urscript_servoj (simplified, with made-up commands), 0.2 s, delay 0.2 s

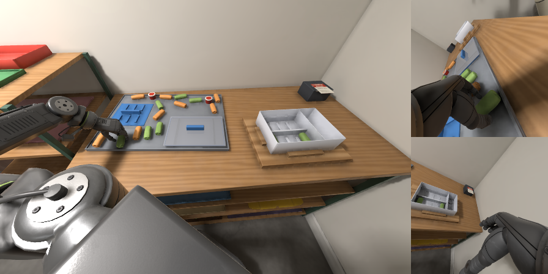R joints 15 132 17 108 -55 70 -153, 398 -315 390, 0 0 -100, 100 0 0, 81, tips 13 -10 103, 18 89 104, 3 90 105, -11 90 102, -24 88 86. L joints 87 126 -99 103 125 -60 -83, 241 556 32, 10 10 -99, -72 69 0, 23, tips 13 -14 105, 12 -64 106, 5 -36 62, -8 -33 55, -18 -33 50. Torso joints 626. Base. Head 33 48. Camera 117 44 474, 56 36 -75, 54 -84 0
right: servoj([0.2633, 2.3028, 0.2959, 1.8924, -0.9578, 1.2202, -2.6777])
right: rq_move(0)
right: set_thumb([0.013, -0.010, 0.103])
right: set_index([0.018, 0.089, 0.104])
right: set_middle([0.003, 0.090, 0.105])
right: set_ring([-0.011, 0.090, 0.102])
right: set_little([-0.024, 0.088, 0.086])
left: servoj([1.5194, 2.2051, -1.7344, 1.8033, 2.1784, -1.0517, -1.4503])
left: rq_move(183)
left: set_thumb([0.013, -0.014, 0.105])
left: set_index([0.012, -0.064, 0.106])
left: set_middle([0.005, -0.036, 0.062])
left: set_ring([-0.008, -0.033, 0.055])
left: set_little([-0.018, -0.033, 0.050])
set_torso([0.626])
set_base([0.000, 0.000, 0.0000])
set_head([0.5729, 0.8440])

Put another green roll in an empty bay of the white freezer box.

left: servoj([1.5191, 2.2053, -1.7350, 1.8047, 2.1775, -1.0510, -1.4494])
left: rq_move(255)
left: set_thumb([0.013, -0.028, 0.105])
left: set_index([0.013, -0.051, 0.106])
left: set_ring([-0.008, -0.034, 0.055])
left: set_little([-0.017, -0.033, 0.050])
set_base([0.000, 0.000, -0.0001])
